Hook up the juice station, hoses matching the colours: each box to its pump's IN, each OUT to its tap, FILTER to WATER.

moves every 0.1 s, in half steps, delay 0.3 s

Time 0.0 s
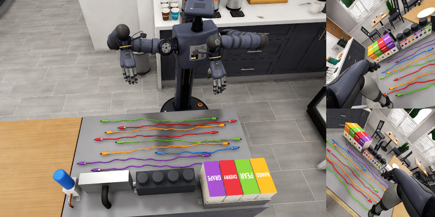C552 R455697464500600500523500403096t515488623i521606624m504606625r487607622l472604602e417700540 L562710456500600500477500597096t515512623i521394624m504394625r487393622l472396602e630679510

hold
R500494500 L500494500
R500480500e501480502 L500480500e500482500
R501464502e500464500 L501462502e500464500
R501452502e500454500 L501452502e500454500
R501454502e500454500 L501454502e500456500
R500462500e498464496 L500464500e502460499
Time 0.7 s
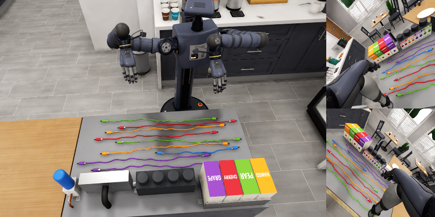C552 R455694464500600500523500403096t515488623i521606624m504606625r487607622l472604602e418698540 L562707456500600500477500597096t515512623i521394624m504394625r487393622l472396602e630678510

R502478499e498482496 L500480500e502474499
hold
hold
hold
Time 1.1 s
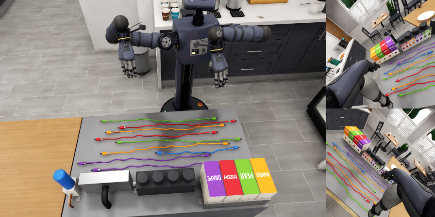C552 R455685464500600500523500403096t515488623i521606624m504606625r487607622l472604602e417688540 L562698457500600500477500597096t515512623i521394624m504394625r487393622l472396602e630669510

hold
hold
B500500498
B500500492
B500500483
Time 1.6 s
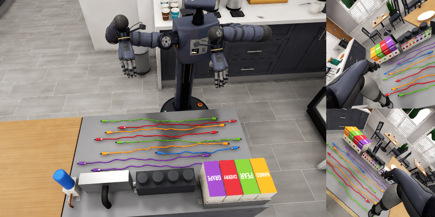C552 R455685464500600500523500403096t515488623i521606624m504606625r487607622l472604602e417688540 L562698457500600500477500597096t515512623i521394624m504394625r487393622l472396602e630668510

R498500501 B500500473
R495500503 B500500465
B500500458
L497500499 B500500451
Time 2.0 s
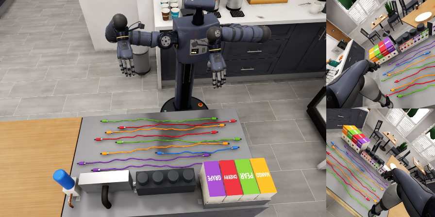C552 R451685467500600500520500402096t515488623i521606624m504606625r487607622l472604602e416688543 L558698456500600500480500598096t515512623i521394624m504394625r487393622l472396602e628668508

B500500444
L498500501 B500500438
R499500503 B500500433
B500500428
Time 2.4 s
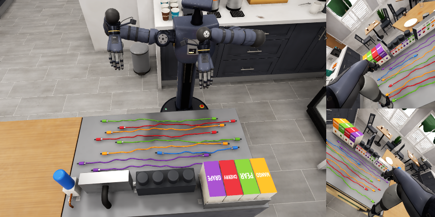C552 R436685481500600500507500400096t515488623i521606624m504606625r487607622l472604602e413688559 L541698456500600500493500600096t515512623i521394624m504394625r487393622l472396602e619668499

B500500423
R501498502 B500500420
R501498502 B500500418
L501498502 B500500417
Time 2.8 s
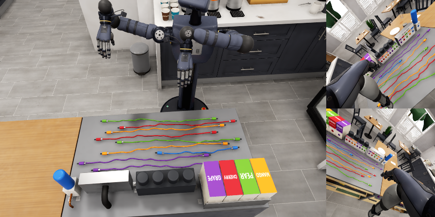C552 R418685506500600500486500401096t515488623i521606624m504606625r487607622l472604602e410689586 L515698460500600500513500599096t515512623i521394624m504394625r487393622l472396602e601668487

B500500416
B500500416
B500500417
B500500419
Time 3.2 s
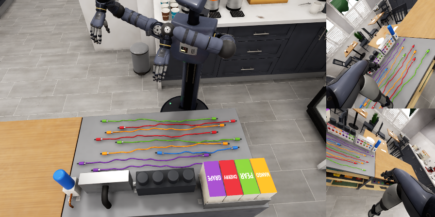C552 R403685540500600500463500407096t515488623i521606624m504606625r487607622l472604602e415688619 L486698471500600500537500593096t515512623i521394624m504394625r487393622l472396602e576668477

B500500422
B500500426
L502500499 B500500431
B500500436
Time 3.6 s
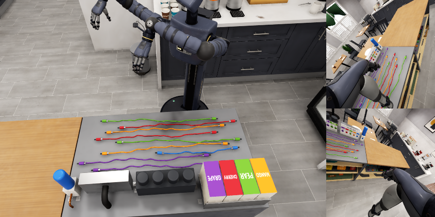C552 R397685576500600500441500419096t515488623i521606624m504606625r487607622l472604602e428689650 L461698490500600500558500581096t515512623i521394624m504394625r487393622l472396602e549667473

B500500442
B500500449
R501500497 B500500456
L503500497 B500500464
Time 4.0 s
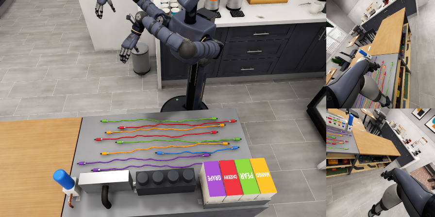C552 R399685607500600500426500432096t515488623i521606624m504606625r487607622l472604602e444689673 L444698509500600500574500568096t515512623i521394624m504394625r487393622l472396602e526667475

B500500472
R501498497 B500500480
B500500488
R500500496 L501500497 B502500496
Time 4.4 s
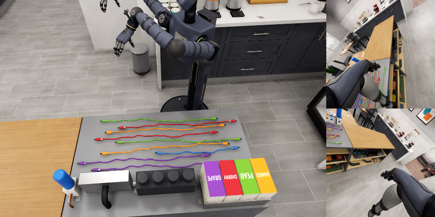C552 R403685625500600500418500442096t515488623i521606624m504606625r487607622l472604602e458688687 L436698523500600500581500558096t515512623i521394624m504394625r487393622l472396602e512667479

B509500500
B520500501
B533500501
B544500501
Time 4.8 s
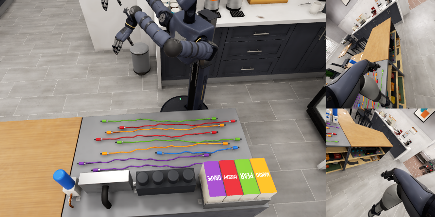C552 R404685629500600500417500445096t515488623i521606624m504606625r487607622l472604602e462688690 L434698526500600500583500556096t515512623i521394624m504394625r487393622l472396602e508668480

B553500500
B560500500
B564500500
B566500500
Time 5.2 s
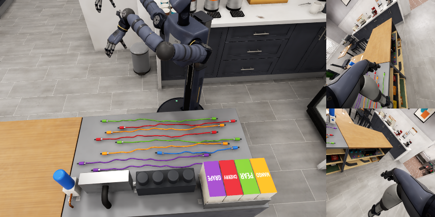C552 R391685620500600500417500445096t515488623i521606624m504606625r487607622l472604602e451688683 L421698517500600500583500556096t515512623i521394624m504394625r487393622l472396602e497668473

B565500500
B562500500
B557500500
B549500499
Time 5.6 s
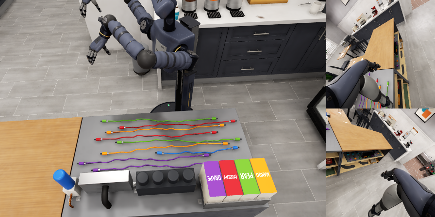C552 R368685605500600500417500444096t515488623i521606624m504606625r487607622l472604602e429688668 L398698501500600500583500556096t515512623i521394624m504394625r487393622l472396602e475668458

B539500500
B528500500
B516500500
B505500501
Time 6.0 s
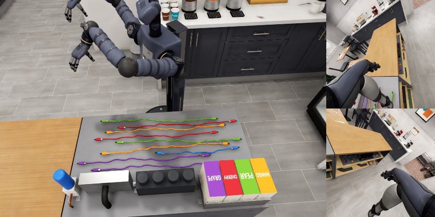C552 R348685591500600500417500445096t515488623i521606624m504606625r487607622l472604602e409688654 L378699488500600500583499556096t515512623i521394624m504394625r487393622l472396602e455668445

B500500507
B499500516
B499500526
R497500493 L498502492 B500500535
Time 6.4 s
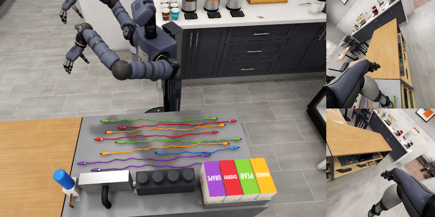C552 R343685588500600500417500444096t515488623i521606624m504606625r487607622l472604602e402688650 L374699485500600500583499556096t515512623i521394624m504394625r487393622l472396602e448668440

R497500493 B500500543
B500500551
B500500557
R504498500 B500500563
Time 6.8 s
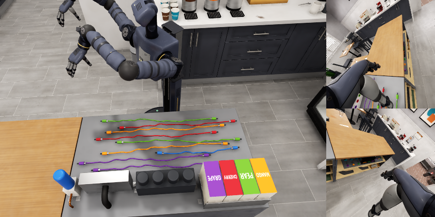C552 R341685576500600500422500438096t515488623i521606624m504606625r487607622l472604602e395688644 L379698476500600500578500563096t515512623i521394624m504394625r487393622l472396602e455668438

R501500497 L501500497 B500500569
B500500574
B500500578
B500500581
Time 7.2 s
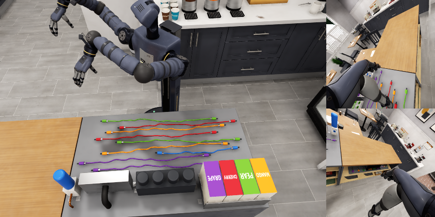C552 R337685550500600500434500425096t515488623i521606624m504606625r487607622l472604602e380687627 L393698458500600500566500575096t515512623i521394624m504394625r487393622l472396602e473668434

B500500583
L503498501 B500500584
R502498499 B500500584
B500500583
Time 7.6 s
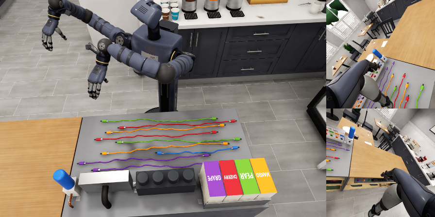C552 R340685514500600500453500412096t515488623i521606624m504606625r487607622l472604602e363687600 L415698438500600500547500588096t515512623i521394624m504394625r487393622l472396602e499668433

B500500580
B500500577
B500500573
R499500503 B500500569
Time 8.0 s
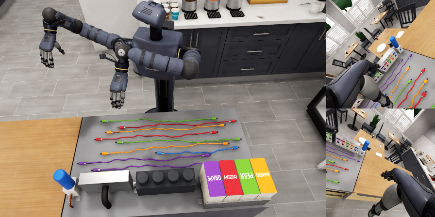C552 R351685479500600500476500403096t515488623i521606624m504606625r487607622l472604602e353687568 L444698423500600500523500597096t515512623i521394624m504394625r487393622l472396602e526668439

B500500563
B500500556
L498500501 B500500548
R499500503 B500500540
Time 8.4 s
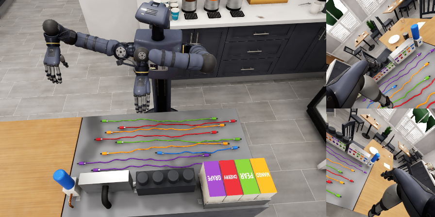C552 R368685451500600500498500400096t515488623i521606624m504606625r487607622l472604602e351687538 L470698417500600500502500600096t515512623i521394624m504394625r487393622l472396602e547668450

B500500532
B500500524
L498500501 B500500515
R497500503 L496500502 B500500506
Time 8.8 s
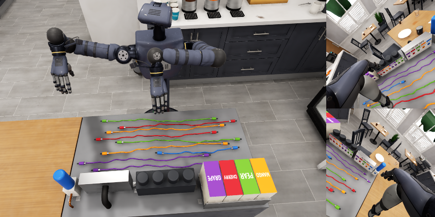C552 R382685436500600500511500401096t515488623i521606624m504606625r487607622l472604602e353687518 L487698415500600500488500599096t515512623i521394624m504394625r487393622l472396602e560668460

hold
hold
R500500500
hold
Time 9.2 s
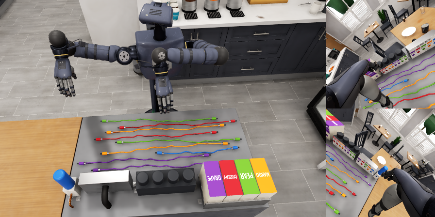C552 R386685432500600500515500401096t515488623i521606624m504606625r487607622l472604602e355688511 L492698416500600500485500599096t515512623i521394624m504394625r487393622l472396602e564668464

hold
Lm500501500
Li498500500m500515500r500508501l500501501
Li496500500m500547485r500538496l502520507
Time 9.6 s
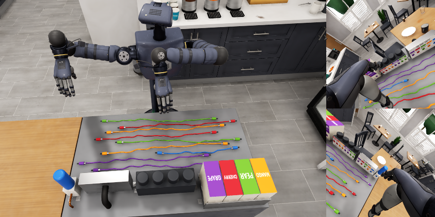C552 R386685432500600500515500401096t515488623i521606624m504606625r487607622l472604602e355688511 L492698416500600500485500599096t515512623i521394624m504394625r487393622l472396602e564668464

Li495500500m501555465r502563471l505552498
Lm502540454r502552450l507562471
Li498500500m502516465r502525452l505540452
Lr501504474l502512464
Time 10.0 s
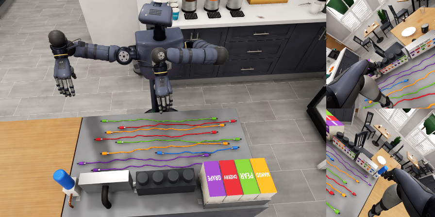C552 R385685432500600500515500401096t515488623i521606624m504606625r487607622l472604602e355688511 L492698416500600500485500599085t515512623i518395624m504429618r487421621l473409608e564668464

Ll500499483
hold
Rm500499500 Lr500500499
Ri498500500m500485500r500492501l500499501 Ll500500499
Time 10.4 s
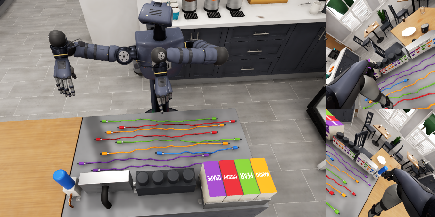C552 R386685432500600500515500401096t515488623i521606624m504606625r487607622l472604602e355688511 L492698416500600500485500599072t515512623i515395624m506456575r490460568l479462563e564668464

Ri496500500m500453485r500462496l502480507
Ri495500500m501445465r502438471l505448498
Rm502460454r502448450l507438471
Ri498500500m502484465r503475452l505460452
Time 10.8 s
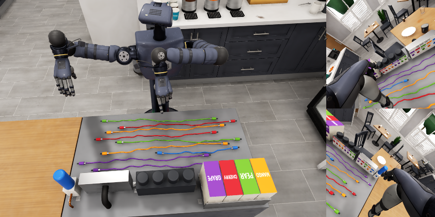C552 R386685432500600500515500401096t515488623i520606624m504596625r487601622l472603603e355688511 L492698416500600500485500599072t515512623i515394624m506456575r490460567l478461560e564668464

hold
Rl500501483
Rl501500498
R500502500r500501499l501500498
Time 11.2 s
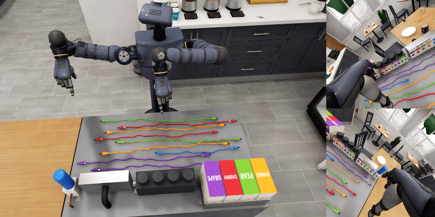C552 R386685432500600500515500401072t515488623i516605624m506545577r490540571l479537569e355688511 L492698416500600500485500599072t515512623i515394624m506456575r490460566l478461560e564668464

R497510495501500502500
R491524484501502506500
R486540474503504512500e497522479
R481556465503504516500e496532473
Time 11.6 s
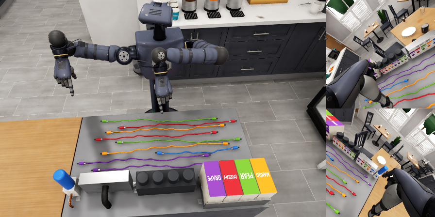C552 R385685432500600500515500401072t515488623i515606624m506544575r490540567l479538561e354688511 L492698416500600500485500599072t515512623i515394624m506456575r490460566l478461560e564668464

R475574456502504519500e496540473
R474586453502504523500e497550470
R476594452501504526500e500562462
R478602453503504530500
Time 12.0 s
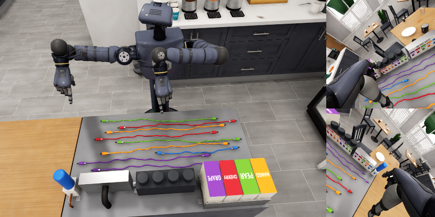C552 R382695426491600502512503401072t515488623i515606624m506544575r490541566l479539560e354692507 L492698416500600500485500599072t515512623i515394624m506456575r490460566l478461560e564668464

R482606456501504530500
R486606460499502531500
R493604466497500532500e514590474
R496598473495500533500e517586484
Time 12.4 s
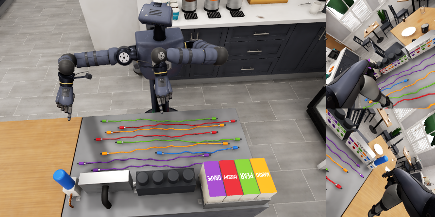C552 R375716416471596504508507401072t515488623i515606624m506544575r490541566l479539560e354703501 L492698416500600500485500599072t515512623i515394624m506456575r490460566l478461560e564668464

R504590480495500531500e522586485
R510582489494498529500e523580494
R515570493494498525500e524574500
R514558498493498523500e524566504
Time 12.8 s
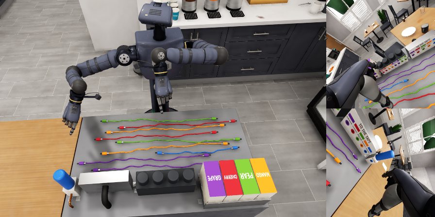C552 R373737409450587502506506400072t515488623i515606624m506544575r490541566l479539560e357722495 L492698416500600500485500599072t515512623i515394624m506456575r490460566l478461560e564668464

R514548502494498520500e523558507
R515538504494500516500e521550508
R512528503494500511500e519538507
R511518504497500508500e511526506
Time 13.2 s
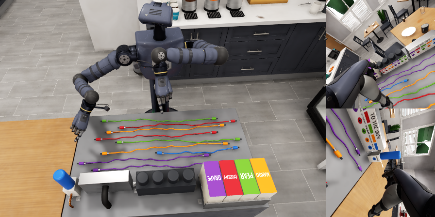C552 R376751408435576498507503400072t515488623i515606624m506544575r490541566l479539560e362738494 L492698416500600500485500599072t515512623i515394624m506456575r490460566l478461560e564668464

R506510504498500505500e506516504
hold
hold
hold
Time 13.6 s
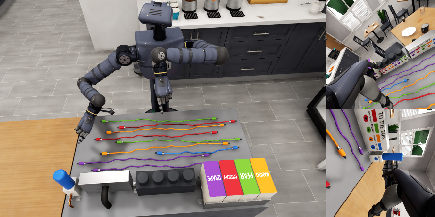C552 R378757408430571495507500400072t515488623i515606624m506544575r490541566l479539560e366746496 L492698416500600500485500599072t515512623i515394624m506456575r490460566l478461560e564668464

R498502496t500507502i500493502 L506502499497500497500t500493502i500507502
R499504494t500512501i500489501 L514506496490500493500t500488502i500511502
R501508488t500511501i500488501 L523512494484500490500t500489501i500512501
R504510485t500511500i500488500 L532522492480500485500t500489500i500511500
R503514479t500510500i500488500 L541542488476500480500t500491499i500510499
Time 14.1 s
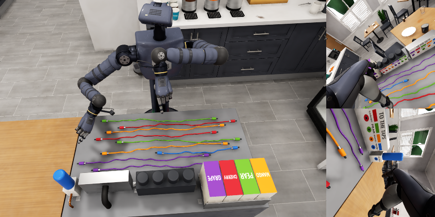C552 R378757408429571495507500400070t515489623i515604624m506544575r490541566l479539560e366747496 L492699416501600499485501599070t515511623i515396624m506456575r490460566l478461560e564668464

R502520475t500511500i500488500 L549558482474498477500t500490500i500511500
R501522473t500511500i500488500 L553576480476498476500t500489500i500512500
R503522472t500510500i500488500 L553586480480498476500t500489500i500512500e520522495
R503520472t500510500i500488500 L552590478484496479500t500490500i500512500e514526491
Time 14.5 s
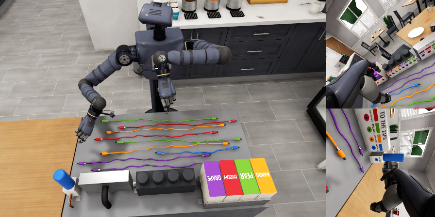C552 R378759405429571495507500400046t515504625i515587626m506544575r490541566l479539560e367749494 L499704413511598485486517598046t515496625i515412625m506456575r490460566l478461560e568668465

R501520473t500509500i500488500 L552590478486494480500t500491500i500512500e508532488
R502518471t500509500i500495500 L550592479491494480500t500491500i500510500e504538485
R502514471t500511500i500494500 L550590475493494481500t500490500i500505500e502540486
R504512470t500506498i500492498m500500499r500500499l500501499 L551588472497494479500t500495499i500506499r500500499l501500499e502540486
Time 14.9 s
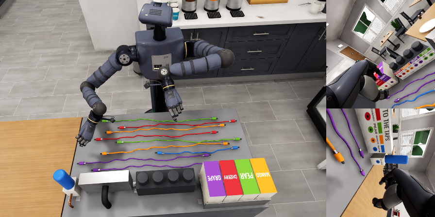C552 R378764399429571495507500400025t515517625i515571626m506544575r490541566l479539560e370751491 L511721408528591471488534593026t515483625i515427625m506456575r490460566l478461560e573673464

R503510468t502522493i504475491m500500497r500500497l500501498 L555588470500494480500t502478493i504523491m500500497r500499498l501499498e498540486
R502510466t500503499i500497499m500499500r500499500l500501500 L556586470502494481500t500497499i500502499m500501500r500499500l501500500e499540487
R503512468500498500500t501516495i502488495m500500499r500500499l500500499 L557584471506494480500t501483495i502513495m500500499r500500499l500500499e499544487
R503514468t499493503i497512504m500500502r500500502l500500501 L559584471510494480500t499506503i497489504m500500501r500500501l500500501e497544488
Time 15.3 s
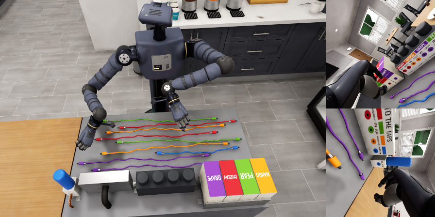C552 R379767393429571495507500400009t515529624i515562625m506544574r490541566l479539560e374754486 L522740403542585468490540591011t515472625i516437625m506456574r490460566l478461560e574682460

R502516471t500498501i499503501m500500501r500500501 L559582471512494479500t500501501i499499501e493538490
R503524472t499493503i498510503 L561582474517494479500t499508503i498490503e494538492
R501530478 L560580477524496480500e501552493
R501538484 L552574483530498484500e509560496
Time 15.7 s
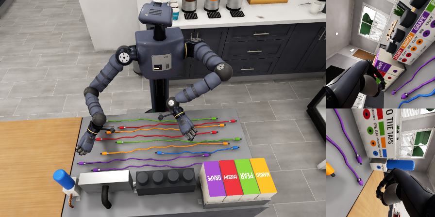C552 R379770386429571495508500400000t516539622i517552622m506544573r490540565l479539559e378755481 L535758397556579474491537592000t516461622i517448623m506456573r490460565l479461559e573691458

R502542490t500499500 L543564489532498488500t500501500e503548497
R500540496 L530552493530500493500e494528496
R499536498 L515538495527500496500e492518497
R498524501 L505522497519500498500e495514498
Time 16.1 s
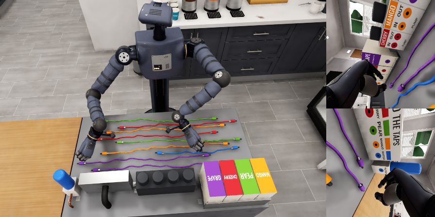C552 R379776381429571495508501400005t515532625i515561625m506544574r490540566l479539559e381756479 L548775392568573489493522597006t515468625i515438625m506456574r490460566l479461560e573701456

R500514500 L502514499513500500500e499514498
R501506502 Le501510502
hold
L500498500
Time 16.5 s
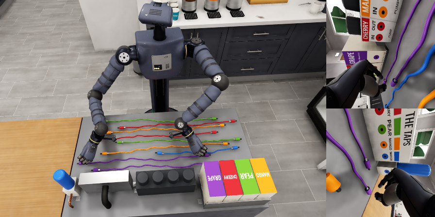C552 R379784380429571495508500400006t515532624i515561625m506544574r490540566l479539559e382759480 L552784391571571503493503600006t515468624i515438626m506456574r490460566l479461560e572706456

hold
R500502500 L498502501
R500514500 L497512497e503522503
R501526502 L496526495500502500500e501538502
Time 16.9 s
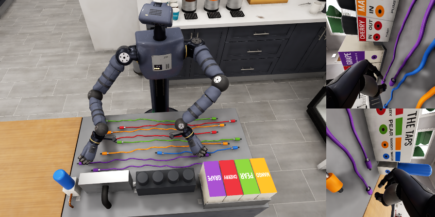C552 R380784380429571495508500400006t515532624i515561625m506544574r490540566l479539559e382759480 L553785392570571505493500600006t515468624i515438626m506456574r490460566l479461560e572707456

R501538502 L497538495e496542502
R500542500 L498542496e491544500
R497532499 L499534498e500538504
R498520501 L502522499e502528504
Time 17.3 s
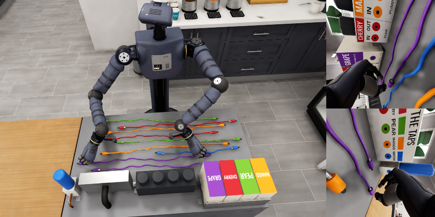C552 R380787380429571495508500400006t515532624i515561625m506544574r490540566l479539559e383760481 L552787391570571505493500600006t515468624i515438626m506456574r490460566l479461560e572711456

R498508501 Le501514502
L501502502
hold
hold
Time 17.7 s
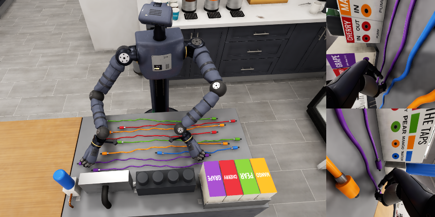C552 R379794380429571495508500400006t515532624i515561625m506544574r490540566l479539559e384762482 L552794390570571505493500600006t515468624i515438626m506456574r490460566l479461560e572719457

hold
Rt500505500i501495500 Lt500494500i500505500
R501500502
R500502500t500505500i501495500 Lt500494500i501506500
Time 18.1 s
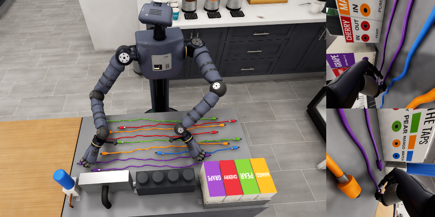C552 R379795380429571495508500400006t515532624i515561625m506544574r490540566l479539559e384762482 L552795391570571504494500600006t515468624i515438626m506456574r490460566l479461560e572720457

R500502500t500505500i500496500 Li501506500
Rt502517494i503483493m500500499r500500499l500500499 Lt502482493i503518493m500500499r500500499l500500499
Rt505538480i507463478m500500497r500500497l500500497 Lt505461480i508538478m500500497r500500497l500500497
Rt509551463i512451460 Lt509447463i513549460
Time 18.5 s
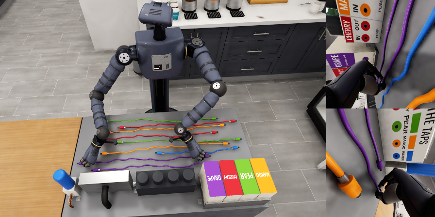C552 R379795380429571495508500400000t515536625i516558626m506543574r490540566l479539559e384762482 L552795391570571504494500600000t515464625i516442626m506456574r490460566l479461560e572720457

Rt508550464i511451461m500500497r500500497l501500497 Lm500500497r500500497l501500497
Rm500500497r500500497l501501498 Lm500500497r500500497l501499498
Rt509546466m500500497l501501498 Lm500500497l501499498
Rt509544467m500500497r500500497l500500498 Lt509453465m500500497r500500497l500500498
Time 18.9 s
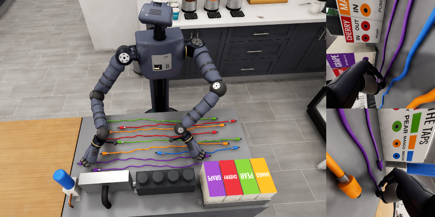C552 R379795380429571495508500400000t515539624i517556625m506544572r490540563l479540557e384762482 L552795391570571504494500600000t515461624i516443626m506456571r490460564l479461557e572720457

Lm500500497l500500498
R500494500m500500497r500501497l500500498 L500494500504500498500m500500497r500499497l500500498
R501480502503500501500 L500482500508500498500m500500497l500499498
R501466506508500503500t510541469i513445460m500500497l500501498 L500468504514500498500m500500497r500499498l500499498
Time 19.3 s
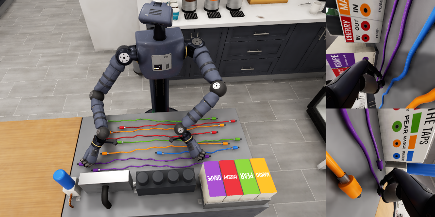C552 R379795380429571495508500400000t514545622i516562626m507544568r491540560l479540554e384762482 L552795391570571504494500600000t515457623i515439626m507456568r490460561l479460555e572720457

R500456513511498506500m500500497r499501499 L500458513521502497500m500499498
R500460515511498506500 L499462516521502497500m500499498r499499499l500499499
R500478509t510539470m500501499r499501499l500501499 L498478510
Rt510537472i512445462m500501499r500501499 Lr500499499
